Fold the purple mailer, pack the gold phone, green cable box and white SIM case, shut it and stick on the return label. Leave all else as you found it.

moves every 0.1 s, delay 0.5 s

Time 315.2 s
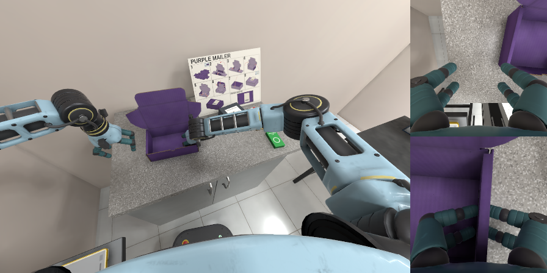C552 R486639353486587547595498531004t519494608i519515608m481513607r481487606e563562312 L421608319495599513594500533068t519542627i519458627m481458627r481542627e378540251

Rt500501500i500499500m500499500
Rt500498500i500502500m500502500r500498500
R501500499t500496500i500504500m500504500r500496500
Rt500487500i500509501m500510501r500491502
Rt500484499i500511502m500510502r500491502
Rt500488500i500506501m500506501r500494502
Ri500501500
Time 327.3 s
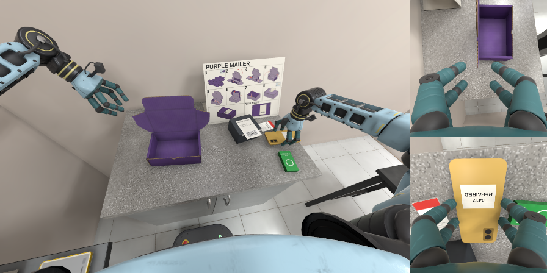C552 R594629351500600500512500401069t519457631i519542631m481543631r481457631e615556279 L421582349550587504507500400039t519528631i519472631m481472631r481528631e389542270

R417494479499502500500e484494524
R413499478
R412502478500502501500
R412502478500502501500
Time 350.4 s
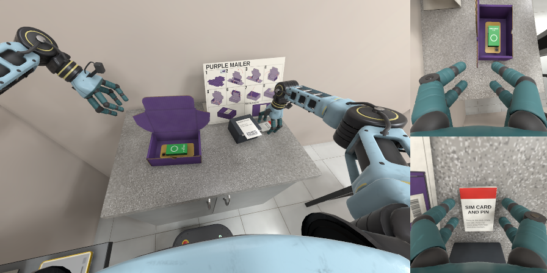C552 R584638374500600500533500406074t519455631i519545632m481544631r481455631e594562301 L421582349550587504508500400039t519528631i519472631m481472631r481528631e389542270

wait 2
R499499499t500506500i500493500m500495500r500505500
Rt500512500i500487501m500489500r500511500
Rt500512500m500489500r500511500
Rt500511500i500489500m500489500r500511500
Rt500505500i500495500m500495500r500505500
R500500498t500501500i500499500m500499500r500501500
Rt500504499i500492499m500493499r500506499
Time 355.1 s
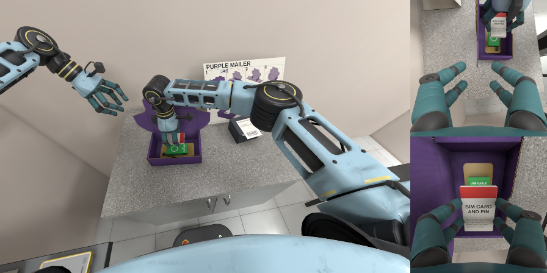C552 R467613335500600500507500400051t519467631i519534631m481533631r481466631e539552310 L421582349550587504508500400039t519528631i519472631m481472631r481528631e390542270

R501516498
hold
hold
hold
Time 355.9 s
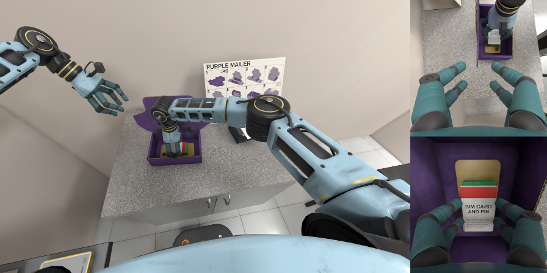C552 R467630335500600500507500400051t519467631i519534631m481533631r481466631e538561309 L421582349550587504508500400039t519528631i519472631m481472631r481528631e390542270

R503499500
hold
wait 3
Rt500505499i500492499m500492499r500507499
Rt500499500i500499500m500499500r500499500
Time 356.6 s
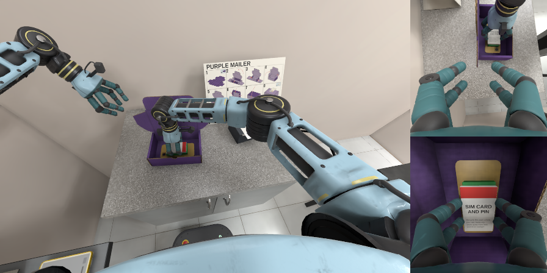C552 R467630335500600500507500400051t519467631i519534631m481533631r481466631e538561309 L421582349550587504508500400039t519528631i519472631m481472631r481528631e390542270

Rt500498500i500502500m500502500r500498500
Rt500496500i500504500m500504500r500496500
Ri500504500m500504500
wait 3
R501490498
R501472497
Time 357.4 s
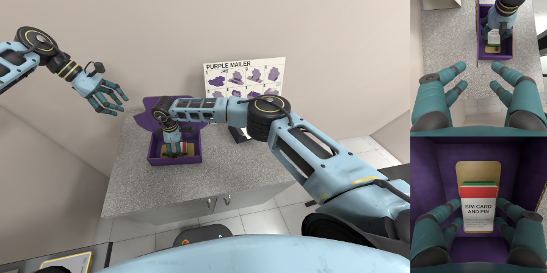C552 R467630335500600500507500400057t519463631i519536631m481536631r481463631e538561309 L421582349550587504508500400039t519528631i519472631m481472631r481528631e390542270

R506454495500496501500
R514441493501488502500
R528442489502474505500
R545450485503456508500
R558460484504442510500
R564467485506434511500
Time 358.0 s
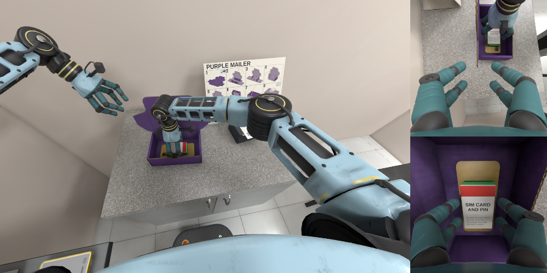C552 R467628335500600500507500400060t519462631i519538631m481538631r481462631e539559309 L421582349550587504508500400039t519528631i519472631m481472631r481528631e390542270

R564471491508431511500
R560475498511429510500
R555478506514429510500
R552480513517429510500
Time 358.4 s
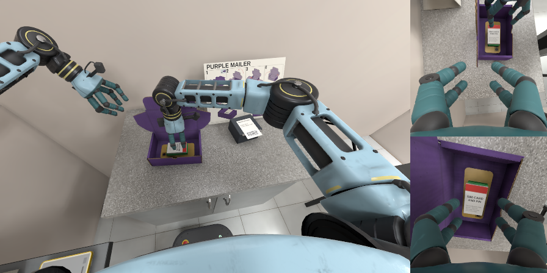C552 R474610332495600502530504405060t519462631i519538631m481538631r481462631e551551312 L421582349550587504507500400039t519528631i519472631m481472631r481528631e390542270

R547480518519430510500e548504476
R542481522520431510500e537503479
R533480526522432510500e526502484
R524479530524432510500
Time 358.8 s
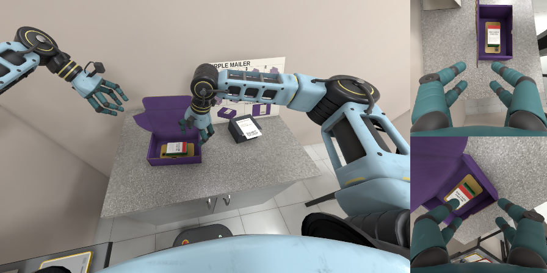C552 R492600329481598502585518450060t519462631i519538631m481538631r481462631e577550310 L421582349550587504508500400039t519528631i519472631m481472631r481528631e390542270

R513479534526433510500
R502478538528435510500
R495480538527440510500
R492482535525448510500
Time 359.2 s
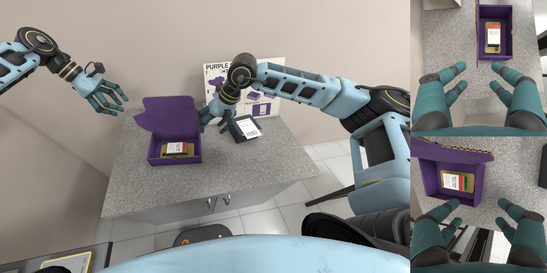C552 R507594334468595501591531527060t519462631i519538631m481538631r481462631e594551302 L421583349550587504508500400039t519528631i519472631m481472631r481528631e390542270

R493486525519461508500
R495492515512477505500
hold
R500498501
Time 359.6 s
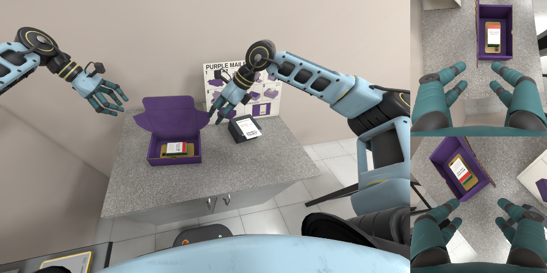C552 R513587345457590498544522587060t519462631i519538631m481538631r481462631e596552300 L421582349550587504508500400039t519528631i519472631m481472631r481528631e390542270

hold
R501499499501500500500
hold
R496507498t500512500i500488500m500488500r500512500 L504505499t500495500i500505500m500505500r500495500
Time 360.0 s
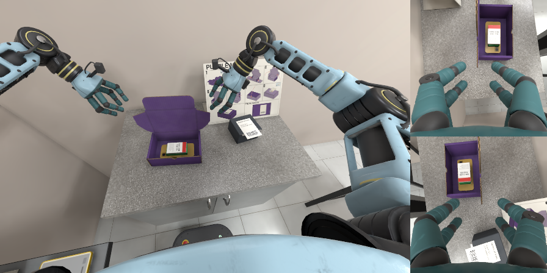C552 R510583354450587496496503600060t519462631i519538631m481538631r481462631e591553304 L421583349550587504508500400039t519528631i519472631m481472631r481528631e390542270

R489520497 L511515500500501500500
R482531496t500512500i500488500m500488500r500512500 L516523500t500495500i500505500m500505500r500495500
R479536496500501500500t500511500i500488500m500488500r500512500 L518527500t500495500i500505500m500505500r500495500
R479536497t500503500i500495499m500495499r500505499 L517527500t500499500i500501500m500502500r500499500
R480535497t500503500i500495500m500496500r500504500 L516526499t500492497i500512496m500513496r500488496
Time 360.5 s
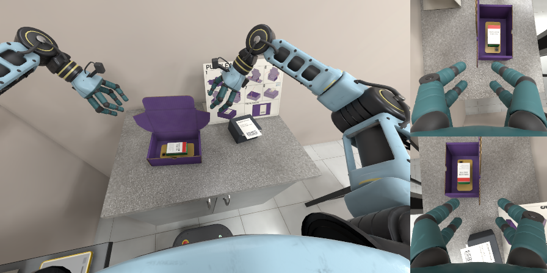C552 R510582355450587496493500600060t519462631i519538631m481538631r481462631e590553304 L421582349550587504508500400039t519528631i519472631m481472631r481528631e390542270

R484529497t500502500i500496499m500496499r500503499 L516526499t500498500i500503500m500503500r500498500
R490519497t500506499i500491498m500491498r500509498 L516526499t500493498i500510497m500510497r500490497
Rt500501500i500498500m500498500r500502500 L514522499t500502501i500497501m500498501r500503501
Rt500504498i500493498m500493498r500507498 Lt500502501i500497501m500497501r500503501
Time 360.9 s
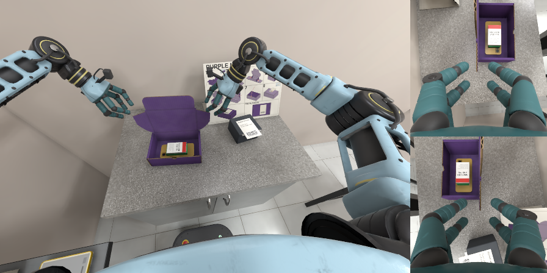C552 R505590355450587496493500600034t519476631i519526631m481525631r481475631e588556305 L425588349550587503507500400028t519522631i519477631m481477631r481523631e390544271

Rt500499501i500502501m500502501r500498501 L505506499
hold
Li500499501r500501501
hold
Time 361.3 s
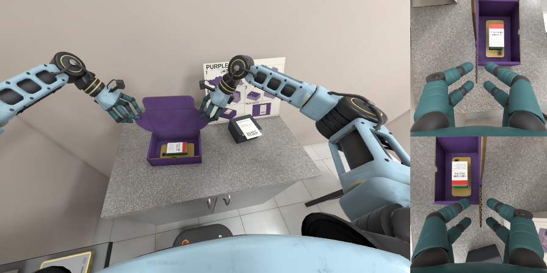C552 R500599354450587496494501600025t519479631i519521631m481521631r481479631e585560306 L429596349550587503507500400017t519517630i519484630m481484630r481517630e390547271

hold
Rt500506499i500495500m500496500r500504500 Lt500495500i500505500m500504500r500495500
hold
Rt500506500m500495500 Lt500495500i500505500m500504500r500495500
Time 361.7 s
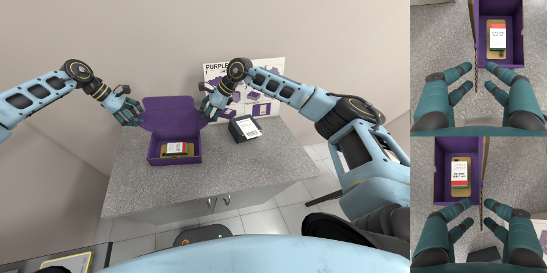C552 R499601354450587497494500600020t519481631i519517630m481517630r481482630e585560306 L432601350550587503507500400021t519519631i519482630m481482631r481519630e391549272

Rt500504500i500495500m500495500r500504500 Lt500495500i500505500m500504500r500495500
Rt500504500i500495500m500496500r500504500 Lt500495500i500505500m500504500r500495500
Rt500505500i500495500m500495500 Lt500495500i500505500m500504500r500495500
Rt500505500i500495500m500495500r500504500 Lt500495500i500505500m500504500r500495500
Rt500504500i500495500m500495500r500504500 Lt500495500i500505500m500504500r500495500
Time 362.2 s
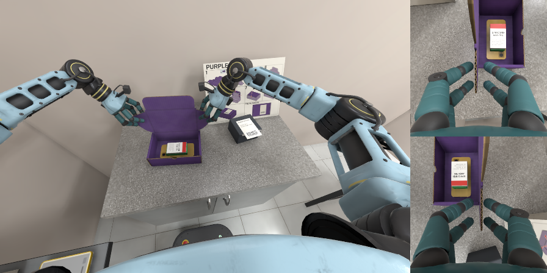C552 R500601354450587497494500600013t519486631i519515631m481516631r481484631e585560306 L432601350550587503507500400014t519515631i519485631m481484631r481516631e391549272

Rt500504500i500495500m500495500r500504500 Lt500496500i500505500m500504500r500495500
Rt499500500i500500499m500501500r500504501 Lt500500499i500500499m500505500r500496500
Rm500501500r500504501 Lt500495498i500507497m500505498r500495498
Rt500504499i500494498m500495498r500503499 Lt500491495i500513493m500511494r500489494
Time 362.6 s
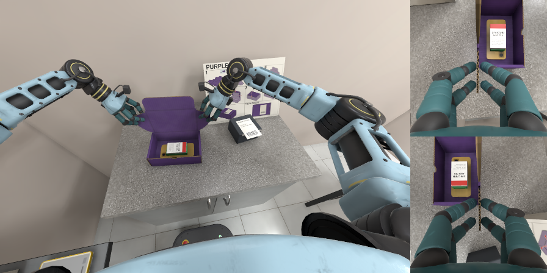C552 R500601354450587497494500600003t519491631i519510631m481511631r481488631e585560306 L432601350550587503507500400003t519509631i519490631m481489631r481510631e391549272

Rt500508497i500487495m500487495r500507496 Lt500488494i500518491m500515491r500484491
Rt500512495i500481492m500482492r500514492 Lm500515492
R500499497500507500500t500511494i500482491m500483492r500515491e503497499 L500499497500493500500
R500499493500520500500m500485493r500515492 L501499493500480500500
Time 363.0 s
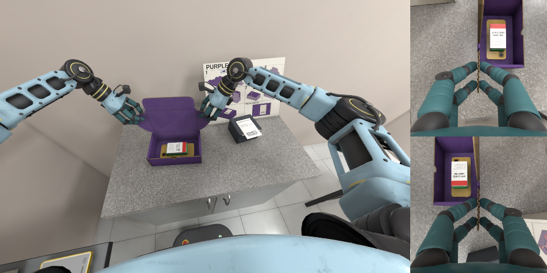C552 R500601354450587497494500600001t519492632i519509632m481509632r481491631e585560306 L432601350550587503507500400001t519508632i519491632m481491632r481507632e391549272

R498499489500533500500 L502499489500467500500
R497499485500542500500 L504499485500458500500
R495499484500547500500m500485492r500514493 L506499484501453500500
R493499484500548501500 L509499484501451499500
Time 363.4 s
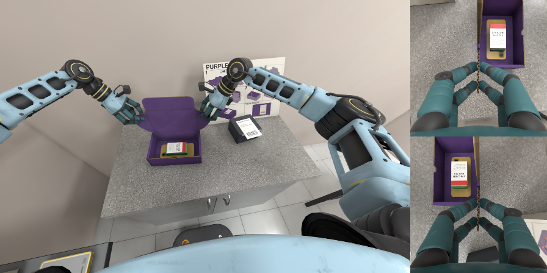C552 R499601354450587497494500600000t518493631i519507631m481507631r481492631e585560306 L432601350550587503507500400000t519506631i519492631m481492630r481506631e391549272

R491499485500549501500 L511499486501451499500t500489495i500516492r500487493e489486478
R489499486501549501500 L513499487500451499500
R487499488501550501500 L515499489500450499500
R486499490501550501500e460496517 L516499491500450499500
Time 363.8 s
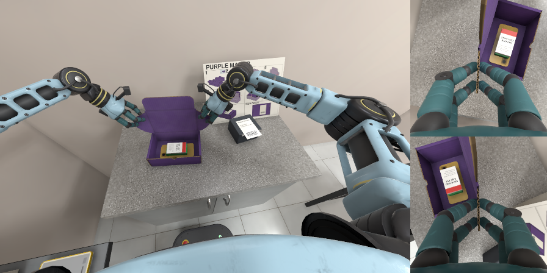C552 R499601352453587514529500596000t518493631i519507631m481507631r481493630e590559304 L432601347545587520540500409000t519506631i519493631m481491631r481505630e385548265

R484499492501550501500e452494518 L517499494501450499500
R484499494500550501500e447496516 L518499496501450499500
R483499496500549500500t500512495i500484492m500484492r500512494 L518499499501451499500
R484499498501547500500 L517499501501452499500
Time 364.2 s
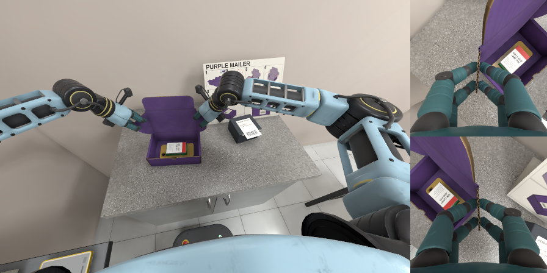C552 R496601348467587536573500568000t518493631i519506631m481507631r481493630e589557305 L435601344528587541582501442000t519507631i519493631m481491631r481505630e380543257

R487499498501539500500 L514499501501461500500
R492499498501525500500 L510499500501474500500
L505499500
hold
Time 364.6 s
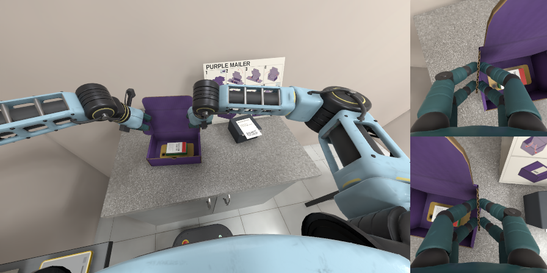C552 R493601346487587548596500527000t518493631i519506631m481507631r481493630e576556310 L439601342506587549599501486000t519507631i519493631m481491631r481505630e383539261

hold
hold
hold
R503499498500493500500t500506497i500492496m500492496r500506497 L498499498500508500500t500494498i500508497m500508497r500494497
